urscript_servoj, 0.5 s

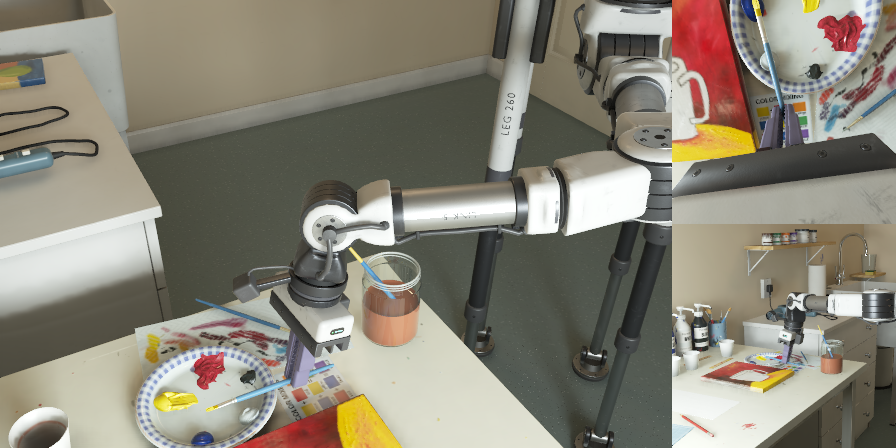R joints -10 92 96 83 95 73 -34, 777 -339 34, 17 -15 -97, -65 -76 0, 5. Torso joints 548. Camera 1333 -111 675, -78 -25 -57, -30 95 0
servoj([-0.1738, 1.5986, 1.6726, 1.4538, 1.6602, 1.2763, -0.5927])
rq_move(242)
set_torso([0.548])

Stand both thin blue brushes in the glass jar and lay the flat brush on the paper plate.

servoj([0.1225, 1.6175, 1.6617, 0.9808, 1.4812, 1.5375, -0.3174])
rq_move(255)
